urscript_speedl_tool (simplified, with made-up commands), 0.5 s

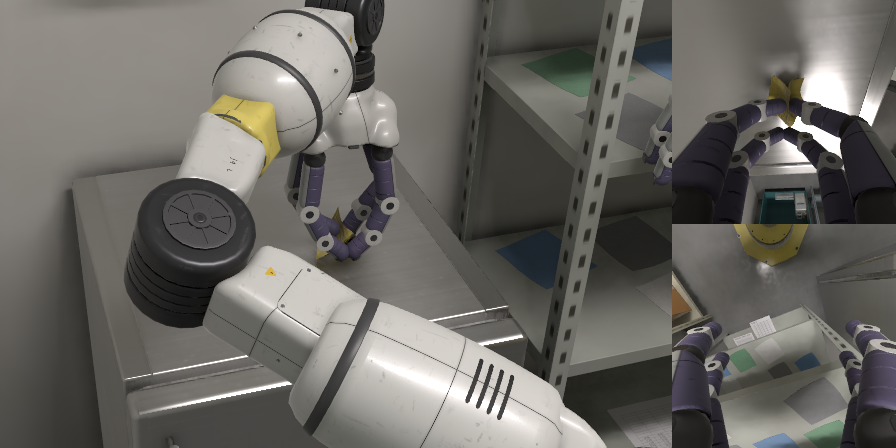R 596 736 1298, 0 100 0, -100 0 3, 202, tips 29 -117 235, 29 116 235, -29 116 235, -29 -116 235. L 38 872 1293, 3 100 -9, 97 0 24, 0, tips 30 17 231, 29 -8 228, -29 -9 235, -29 9 235. Camera 1768, 2 55 83, 100 -3 0

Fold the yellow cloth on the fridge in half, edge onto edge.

right: speedl(in_tool([0.000, 0.000, 0.000, 0.00, 0.00, 0.00]), a=5)
right: rq_move(0)
right: set_thumb([0.000, 0.000, 0.000])
right: set_index([0.000, 0.000, 0.000])
right: set_middle([0.000, 0.000, 0.000])
right: set_ring([0.000, 0.000, 0.000])
left: speedl(in_tool([-0.004, 0.045, -0.064, -0.59, 0.05, 0.04]), a=5)
left: rq_move(255)
left: set_thumb([0.000, 0.000, 0.000])
left: set_index([0.000, 0.000, 0.000])
left: set_middle([0.000, 0.000, 0.000])
left: set_ring([0.000, 0.000, 0.000])
